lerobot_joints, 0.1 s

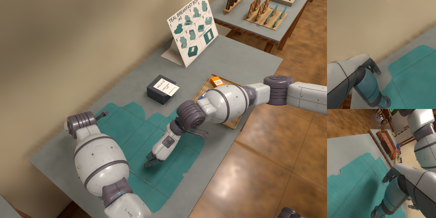R joints 85 16 -72 96 57 -56 -34, 700 227 68, 43 7 -90, -14 99 1, 66, tips 22 -2 154, 22 115 157, 8 54 92. L joints 92 37 -61 57 52 -59 26, 988 389 62, -4 -1 -100, -99 -12 4, 55, tips 22 -6 153, 22 -109 155, 8 -54 93. Torso joints 443. Base. Camera 375 533 942, 42 -45 -79, -73 -68 1
{"right_j1.pos": 85.5, "right_j2.pos": 15.6, "right_j3.pos": -71.6, "right_j4.pos": 95.8, "right_j5.pos": 56.9, "right_j6.pos": -56.5, "right_j7.pos": -33.6, "right_grip.pos": 55, "right_thumb_x.pos": 21.7, "right_thumb_y.pos": -1.7, "right_thumb_z.pos": 153.9, "right_index_x.pos": 21.6, "right_index_y.pos": 115.1, "right_index_z.pos": 156.7, "right_middle_x.pos": 8.4, "right_middle_y.pos": 54.2, "right_middle_z.pos": 92.3, "left_j1.pos": 92.4, "left_j2.pos": 37.2, "left_j3.pos": -60.5, "left_j4.pos": 57.0, "left_j5.pos": 52.2, "left_j6.pos": -58.6, "left_j7.pos": 25.5, "left_grip.pos": 46, "left_thumb_x.pos": 21.7, "left_thumb_y.pos": -6.4, "left_thumb_z.pos": 153.3, "left_index_x.pos": 21.9, "left_index_y.pos": -108.7, "left_index_z.pos": 154.6, "left_middle_x.pos": 8.2, "left_middle_y.pos": -54.3, "left_middle_z.pos": 92.5, "t1.pos": 443.3, "forward.pos": 0.0, "left.pos": 0.0, "turn_left.pos": 0.0}

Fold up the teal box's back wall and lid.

{"right_j1.pos": 85.1, "right_j2.pos": 15.7, "right_j3.pos": -71.7, "right_j4.pos": 95.6, "right_j5.pos": 56.7, "right_j6.pos": -56.0, "right_j7.pos": -33.9, "right_grip.pos": 55, "right_thumb_x.pos": 21.7, "right_thumb_y.pos": -0.7, "right_thumb_z.pos": 152.9, "right_index_x.pos": 21.6, "right_index_y.pos": 118.8, "right_index_z.pos": 154.7, "right_middle_x.pos": 9.1, "right_middle_y.pos": 54.3, "right_middle_z.pos": 92.9, "left_j1.pos": 91.9, "left_j2.pos": 37.1, "left_j3.pos": -60.5, "left_j4.pos": 56.7, "left_j5.pos": 51.9, "left_j6.pos": -58.1, "left_j7.pos": 25.6, "left_grip.pos": 41, "left_thumb_x.pos": 21.7, "left_thumb_y.pos": -7.4, "left_thumb_z.pos": 153.3, "left_index_x.pos": 20.9, "left_index_y.pos": -108.7, "left_index_z.pos": 154.6, "left_middle_x.pos": 8.2, "left_middle_y.pos": -54.3, "left_middle_z.pos": 93.5, "t1.pos": 443.3, "forward.pos": 0.0, "left.pos": 0.0, "turn_left.pos": 0.0}
